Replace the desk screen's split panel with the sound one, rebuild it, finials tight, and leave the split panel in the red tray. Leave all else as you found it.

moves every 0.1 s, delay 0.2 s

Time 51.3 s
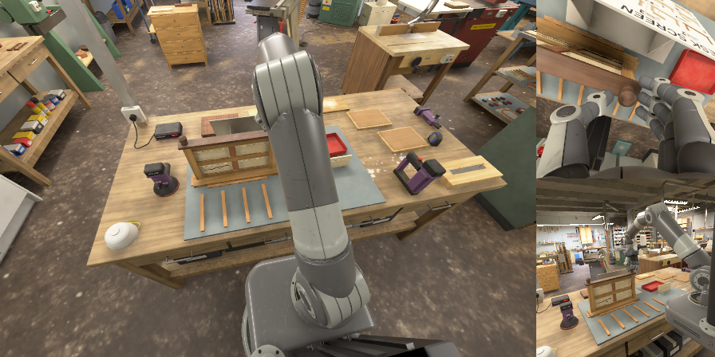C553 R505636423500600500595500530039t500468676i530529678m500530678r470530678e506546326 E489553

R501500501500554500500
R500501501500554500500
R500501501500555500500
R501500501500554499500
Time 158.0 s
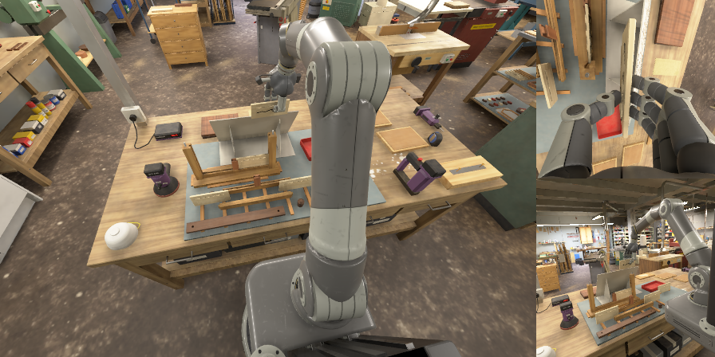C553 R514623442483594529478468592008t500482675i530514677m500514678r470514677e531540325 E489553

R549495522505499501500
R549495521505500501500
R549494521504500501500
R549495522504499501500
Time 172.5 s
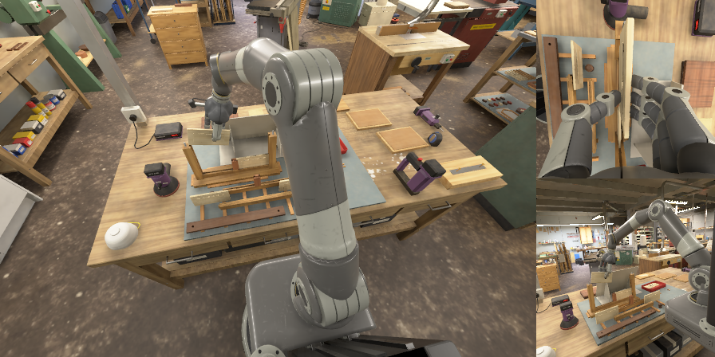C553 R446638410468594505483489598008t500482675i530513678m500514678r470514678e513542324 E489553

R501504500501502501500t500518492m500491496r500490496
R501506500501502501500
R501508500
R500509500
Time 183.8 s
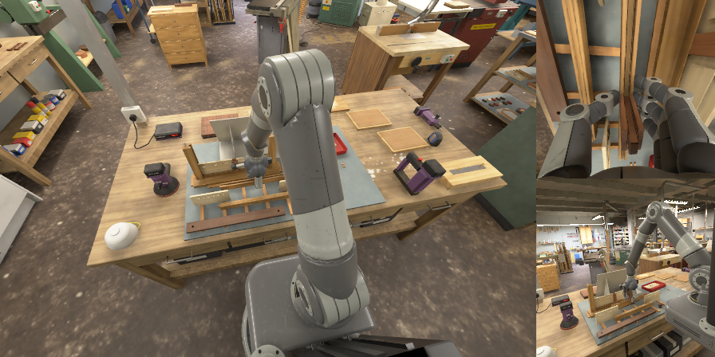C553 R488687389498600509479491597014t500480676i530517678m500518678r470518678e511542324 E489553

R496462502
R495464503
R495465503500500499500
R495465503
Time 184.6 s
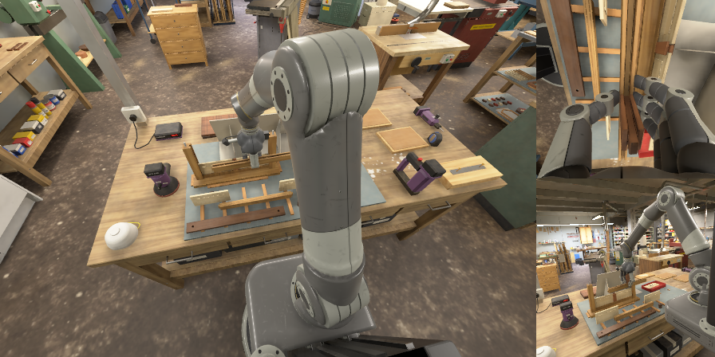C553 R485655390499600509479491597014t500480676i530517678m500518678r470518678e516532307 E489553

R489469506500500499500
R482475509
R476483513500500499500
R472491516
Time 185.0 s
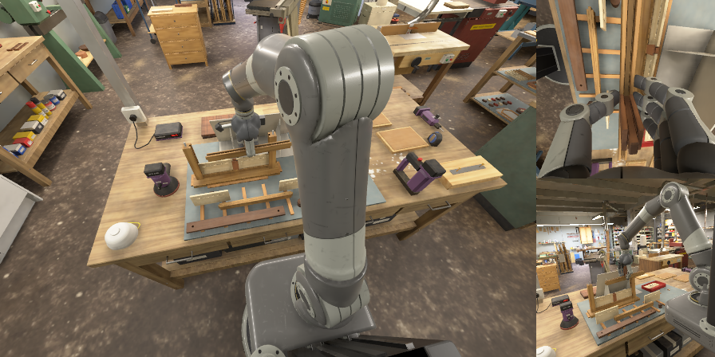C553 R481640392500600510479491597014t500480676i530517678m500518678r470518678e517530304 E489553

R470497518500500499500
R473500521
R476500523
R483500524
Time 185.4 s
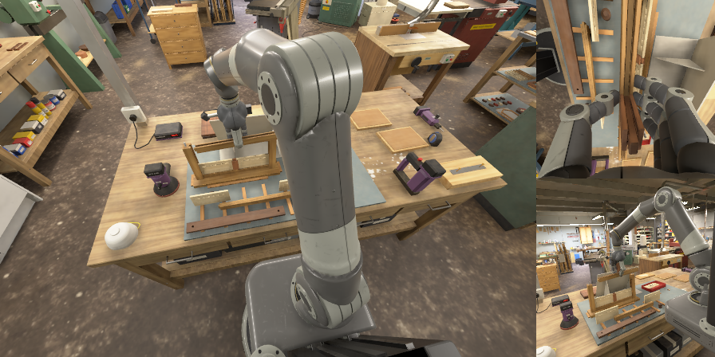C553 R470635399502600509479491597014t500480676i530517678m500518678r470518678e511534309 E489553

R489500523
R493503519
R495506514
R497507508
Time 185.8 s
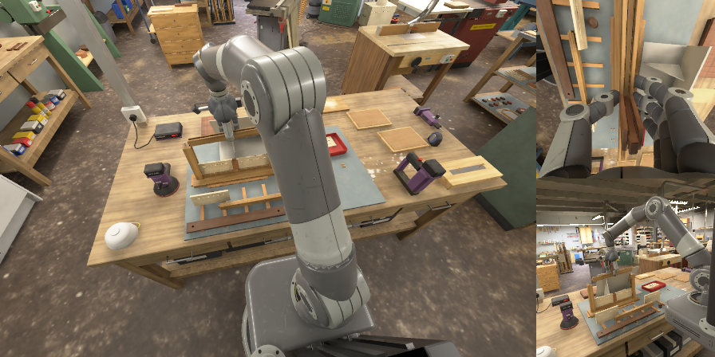C553 R461636410502600509479491597014t500480676i530517678m500518678r470518678e504542320 E489553

R499506503
R500503500
hold
hold
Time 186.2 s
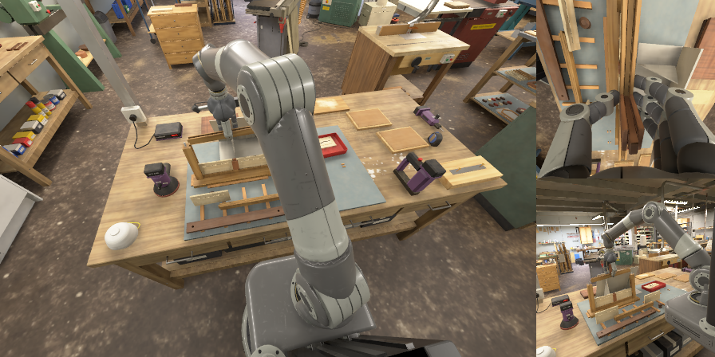C553 R460639413502600509479491597014t500480676i530517678m500518678r470518678e503544322 E489553

R500502500
R501504500500501500500
R501507500
R500508500
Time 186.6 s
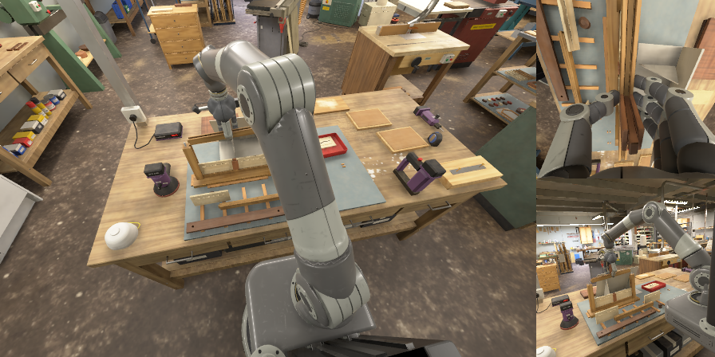C553 R460640413502600510479491597014t500480676i530517678m500518678r470518678e503544323 E489553

R499508499
R499507499
R499505499
R499504500500500501500
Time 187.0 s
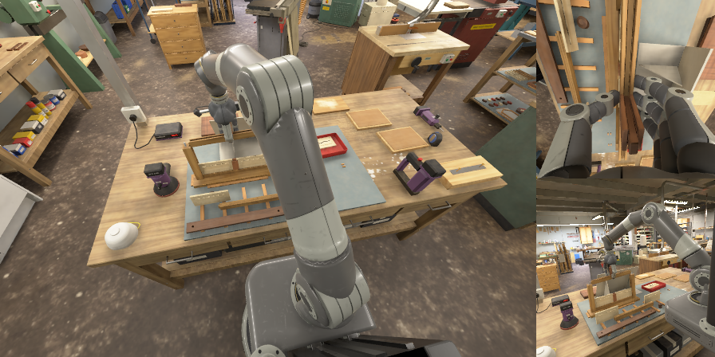C553 R460643413502600509480491598014t500480676i530517678m500518678r470518678e503545323 E489553

R499504500500500502500
R500505500499500503500
R501506500499500503500
R501506499
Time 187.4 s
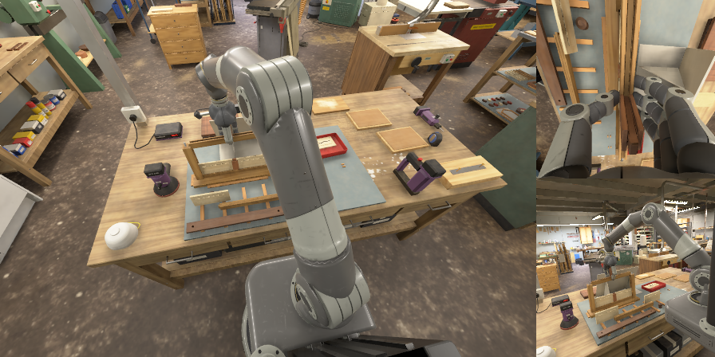C553 R460645413501600509480491598014t500480676i530517678m500518678r470518678e503545324 E489553

hold
R500500500
hold
hold
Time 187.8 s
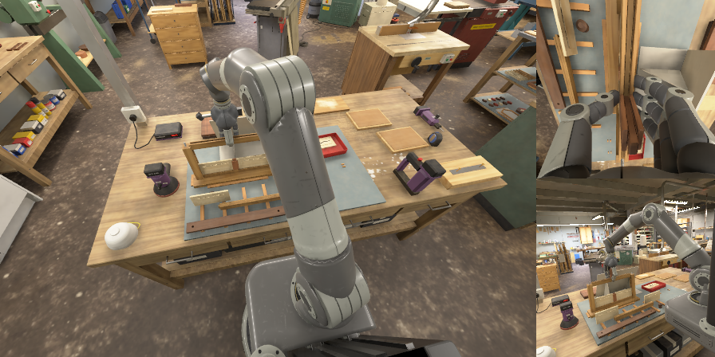C553 R460647413498600508480491598014t500480676i530517678m500518678r470518678e504546325 E489553

R500504500
R501509500
R501516500
R500520500
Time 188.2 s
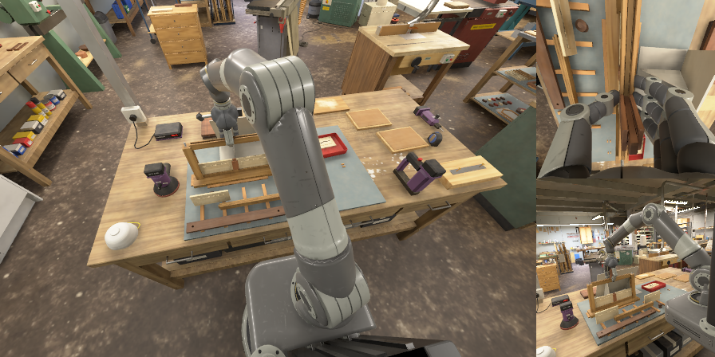C553 R460650413498600508480491598014t500480676i530517678m500518678r470518678e504546325 E489553

R500523500
R500524500
R501525500
R501524500501500501500
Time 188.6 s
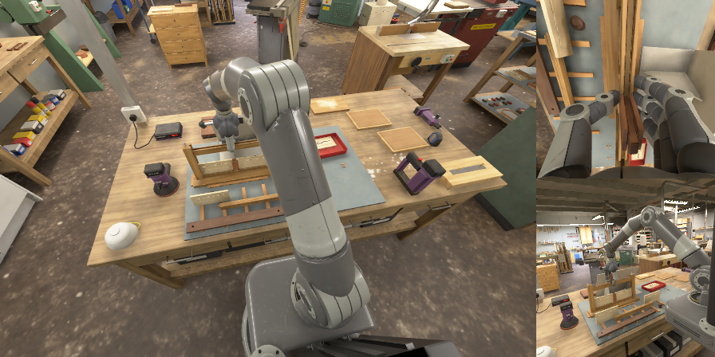C553 R460658413498600508480492598014t500480676i530517678m500518678r470518678e503548327 E489553

R501524500
R500522500
R500517499
R500512499
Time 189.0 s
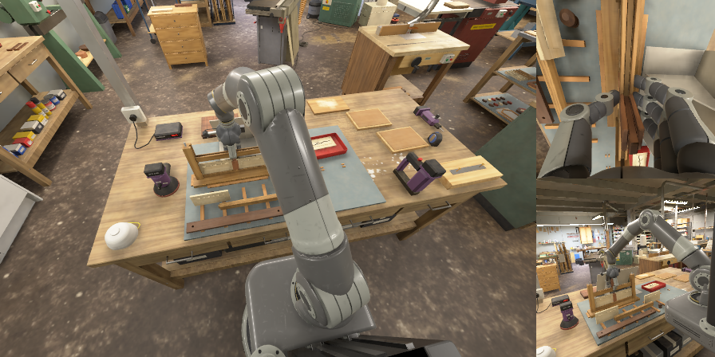C553 R460669413498600509480491598014t500480676i530517678m500517678r470518678e501551330 E489553

R500508500
R500506500
R500504500
hold
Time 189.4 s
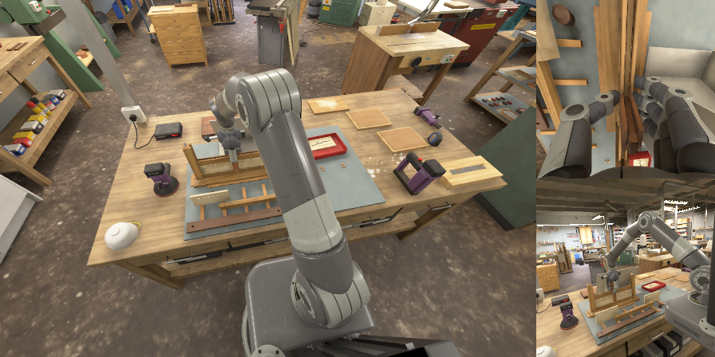C553 R460675413498600509480491598014t500480676i530517678m500517678r470518678e500554332 E489553

hold
Rt500512496i500493498m500494498r500493498
Rt500501500i500499500m500499500r500499500
Rt500498500i500501500m500502500r500502500
Rt500497500i500503500m500503500r500503500
Rt500497500i500504500m500504500r500504500
Rt500493500i500509500m500508500r500508500
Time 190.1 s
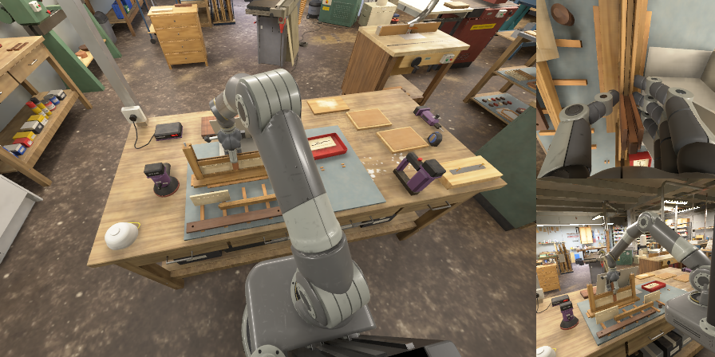C553 R460675413498600509480490598018t500478676i530519679m500519678r470520678e500554333 E489553

Rt500492500i500509500m500508500r500508500
hold
hold
hold
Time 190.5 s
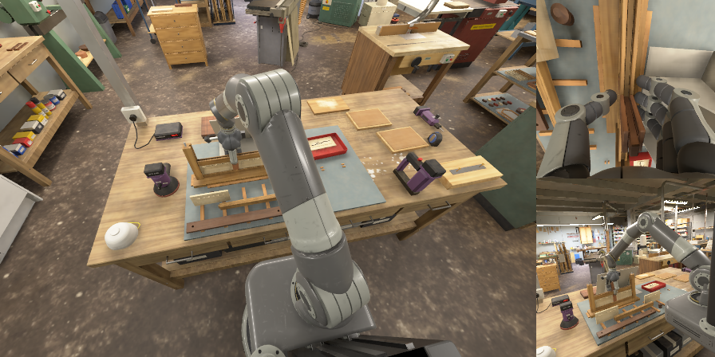C553 R460675413498600509480491598031t500472676i530527679m500526678r470527678e500554333 E489553

R500496500
R500490500
R501479500
R501466500
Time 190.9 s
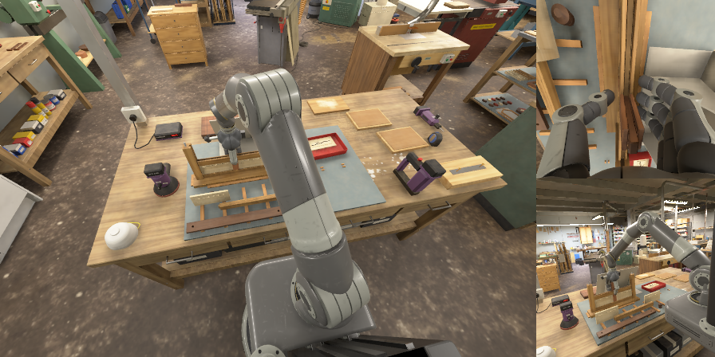C553 R460674413498600509480490598036t500469676i530529679m500528678r470528678e501554332 E489553

R500457500
R500454499
R498458496t500503499i500498499m500499500r500498499
R495467490t500507498i500496499m500497499r500496499
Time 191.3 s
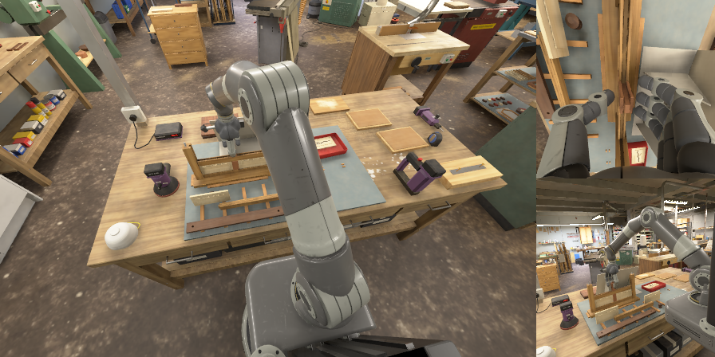C553 R460659413497600510480490598036t500469676i530529679m500528678r470528678e503549328 E489553

R489478479t500503499i500498500m500499500r500498500
R482488467t500506498i500497499m500497499r500497499
R479501460t500499500i500499500m500499500r500500501
R479516460t500498501
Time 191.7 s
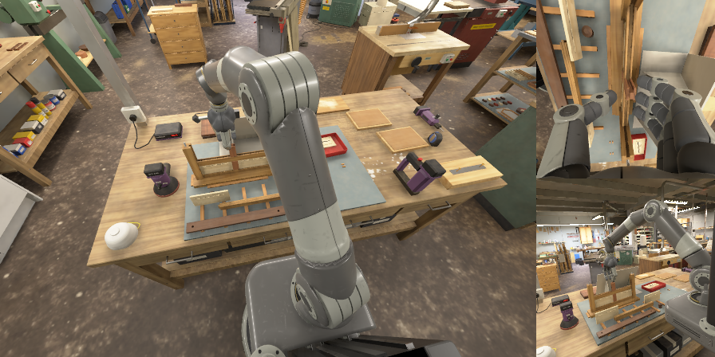C553 R456646406497600509480490598030t500473675i530526678m500527678r470526678e504543321 E489553

R480528463501500500500i500500501m500500501r500501501
R481533465t500498501
R481533465
R482534465
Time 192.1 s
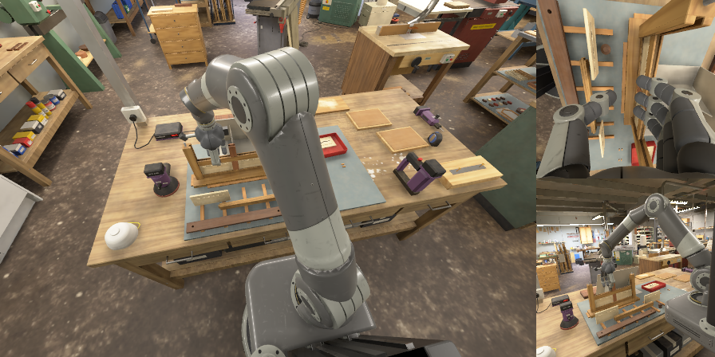C553 R447654390498599511480489597031t500472676i530526678m500526678r470526678e502539313 E489553

R483533466500499500500
R484530469
R487524475
R491517483
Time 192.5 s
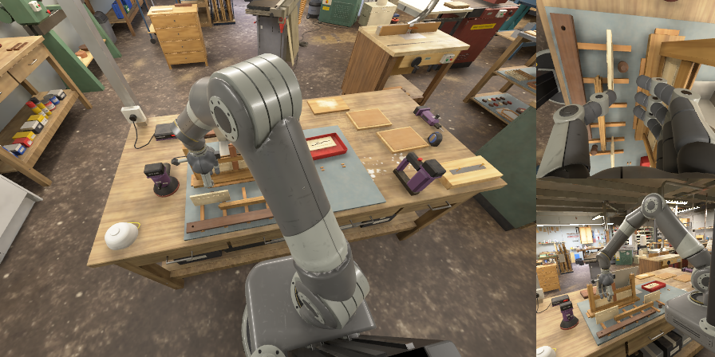C553 R439670373498599511480489597031t500472676i530526678m500526678r470526678e495540310 E489553

R496509491
R499503496
hold
hold
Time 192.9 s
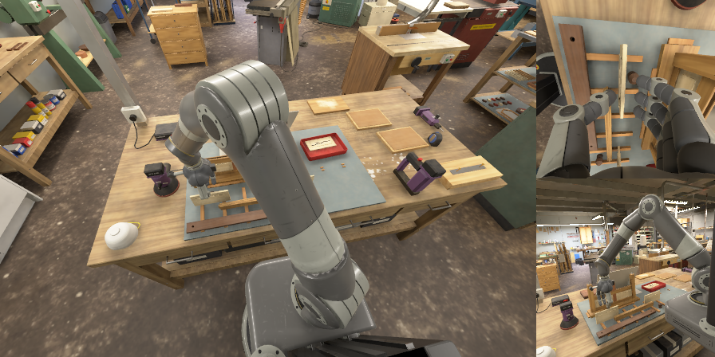C553 R436675368498599511480489597031t500472676i530526678m500526678r470526678e492541309 E489553

hold
R500500501501500500500
R500501500
R500505499500500500500
R500511499
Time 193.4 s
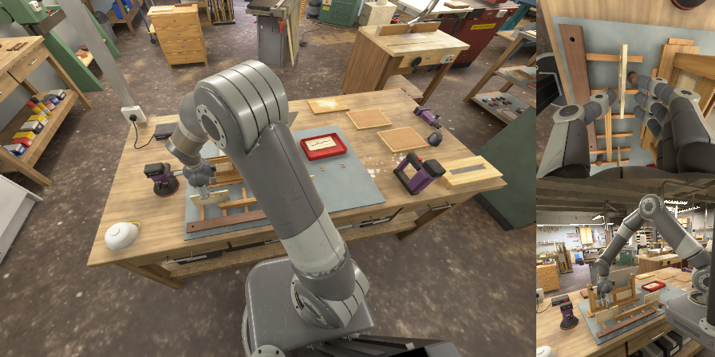C553 R436675368498599511480488597031t500472676i530526678m500526678r470526678e492541309 E489553

R501519500
R501523500
R500524500
R500522500
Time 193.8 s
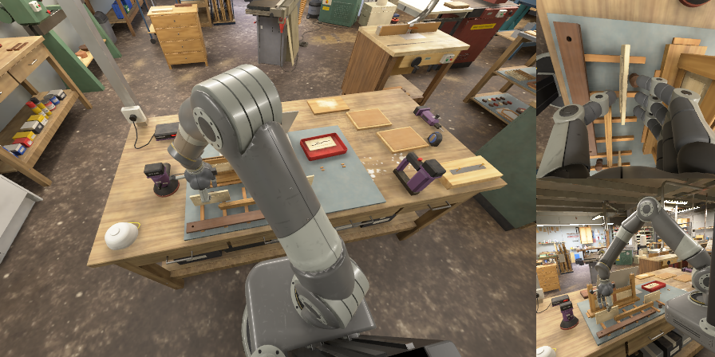C553 R436681368498599511480489597031t500472676i530526678m500526678r470526678e490543311 E489553

R500517500
R500512500
hold
hold
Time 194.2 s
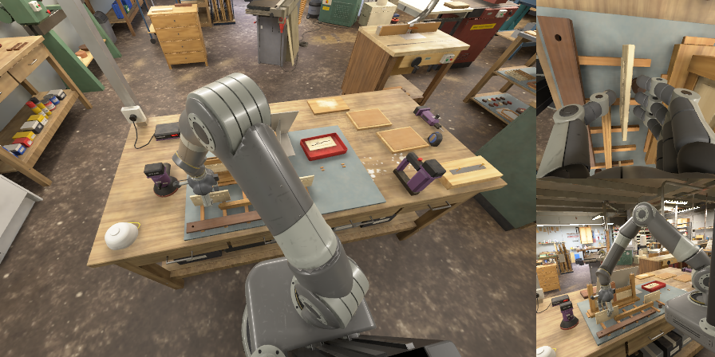C553 R436690368498599511480489597031t500472676i530526678m500526678r470526678e486548314 E489553

hold
R501500500t500505500i500494500m500494500r500494500
hold
Ri500494500m500494500r500494500
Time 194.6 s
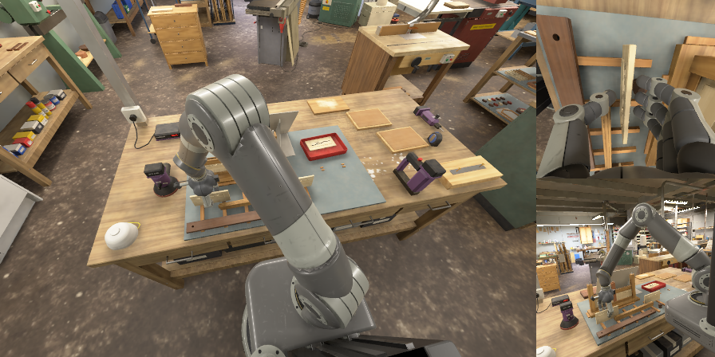C553 R436691368498599511480489597029t500472676i530525678m500525678r470525679e485549315 E489553

Rt500505500i500494499m500494499r500494499
Rt500505500i500494500m500494500r500494500
Ri500494500m500495500r500494500
Rt500505500i500495500m500495500r500495500
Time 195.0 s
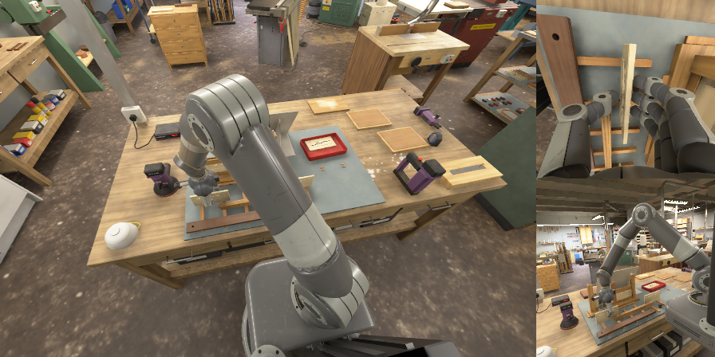C553 R436691368498599511480489597016t500478676i530517678m500518678r470518678e486549315 E489553

Rt500505500i500494500m500495500r500494500
Rt500499500i500499500m500494500r500499500
Rt500507497i500496498m500497498r500496498
Rt500514494i500493497m500494497r500493497
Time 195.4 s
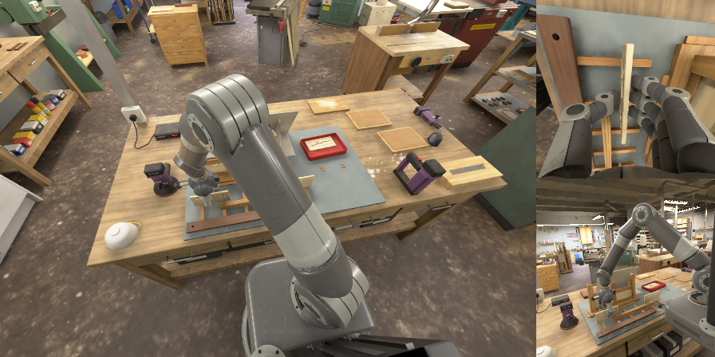C553 R436691368497599511480488597011t500480677i530514679m500514679r470514679e485548315 E489553

Rt500521491i500490496m500492496r500490496
Rr500491496
Ri500490496m500491496r500490496
hold
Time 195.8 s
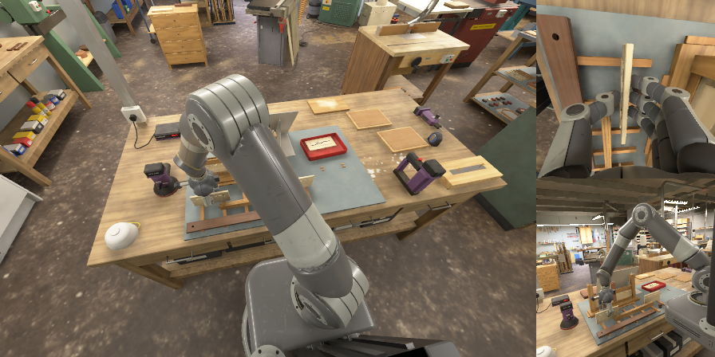C553 R436691368498599511480489597008t500481676i530513678m500513678r470513678e485549315 E489553

hold
R500494500
R500487500
R500477500
R500467501
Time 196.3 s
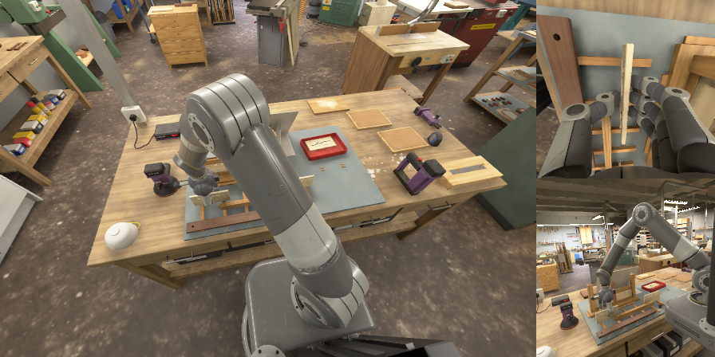C553 R436688368497599511480489597008t500481676i530513678m500513678r470513678e487547314 E489553

R501458505500500502500
R502454510499500503500
R503452514499500504500
R502451516499500505500
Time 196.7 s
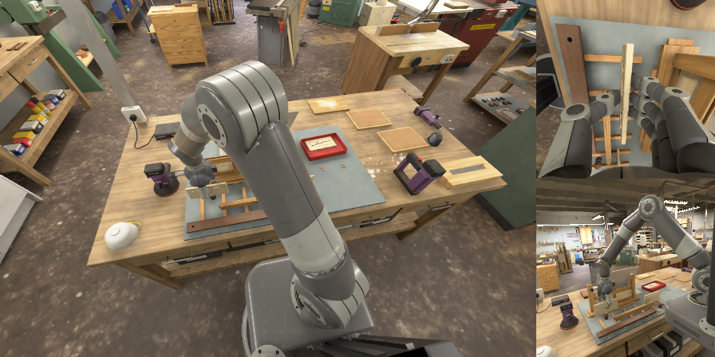C553 R436674369495599511480488597008t500481676i530513678m500513678r470513678e492542310 E489553

R502451515498500505500
R502451515498500505500
R502452516499500505500
R503454518499501505500
